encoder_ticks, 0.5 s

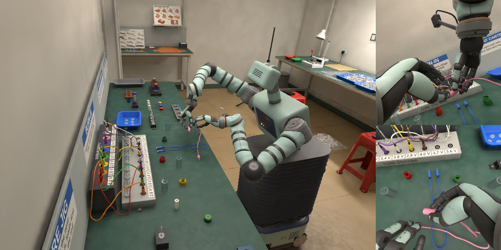R joints 136 63 -102 102 123 -62 132, 605 -51 131, -12 71 -69, 69 -44 -57, 5, tips 13 29 104, 20 47 105, 5 47 105. L joints 80 36 -50 131 27 -108 124, 573 -18 155, 67 -43 -61, -71 -14 -69, 21, tips 12 -22 105, 20 -56 106, 5 -56 105. Torso joints 71. Base. Camera 978 1099 747, -27 -85 -45, -96 28 5
3597,2770,883,3204,3451,1343,3548,5,13,29,104,20,47,105,5,47,105,2960,2463,1476,3536,2356,821,3460,21,12,-22,105,20,-56,106,5,-56,105,71,0,0,2048

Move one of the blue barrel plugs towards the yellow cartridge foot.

3603,2779,881,3228,3443,1345,3561,0,14,39,101,19,42,103,5,42,103,2960,2464,1476,3534,2355,824,3460,21,13,-22,105,20,-56,106,5,-57,105,71,8,5,2042
